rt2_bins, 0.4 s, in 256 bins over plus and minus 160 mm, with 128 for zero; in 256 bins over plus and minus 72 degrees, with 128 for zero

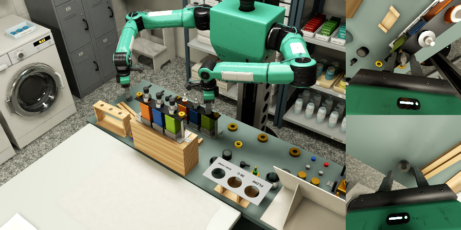R 576 -400 50, 0 0 -100, 68 74 0, 52. L 532 101 143, 0 0 -100, -79 -62 0, 35. Base. Camera 1535 810 1162, -56 -52 -65, -64 77 -7

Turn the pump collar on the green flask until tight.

0 128 128 128 128 128 128 134 128 128 128 128 127 104 190 128 128 128
